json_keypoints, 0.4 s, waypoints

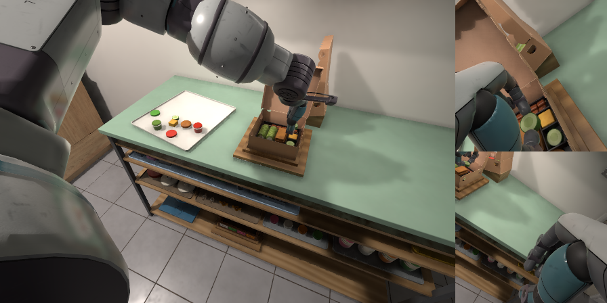R 521 -250 292, 1 0 -100, 93 38 1, 22, tips 21 36 153, 30 80 154, 6 79 154. L 783 294 108, 1 1 -100, -94 -35 -1, 13, tips 25 -34 133, 26 -81 135, 9 -55 81. Base. Head 44 44. Camera 216 57 540, 52 50 -69, 69 -72 0
{"right": {"points": [520.7, -249.7, 412.1, 501.8, -257.5, 292.0, 541.1, -241.6, 292.3], "thumb": [21.3, 36.4, 153.0], "index": [30.2, 79.5, 154.4], "middle": [6.3, 78.8, 154.3]}, "left": {"points": [781.9, 292.6, 227.7, 767.3, 287.9, 107.5, 798.6, 299.5, 107.9], "thumb": [24.8, -33.9, 133.0], "index": [26.3, -80.6, 135.0], "middle": [8.9, -54.8, 81.3]}, "base": [0.0, 0.0, 0.000], "head": [0.767, 0.767]}

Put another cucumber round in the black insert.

{"right": {"points": [520.9, -250.0, 412.0, 502.0, -257.8, 291.9, 541.2, -241.9, 292.1], "thumb": [21.4, 36.5, 153.0], "middle": [6.3, 78.9, 154.2]}, "left": {"points": [782.8, 285.7, 177.7, 771.1, 281.6, 57.5, 798.9, 292.3, 58.1], "thumb": [24.9, -35.4, 132.0], "index": [26.9, -76.8, 133.7], "middle": [8.8, -54.8, 81.2]}, "base": [0.1, -0.1, 0.000], "head": [0.766, 0.766]}
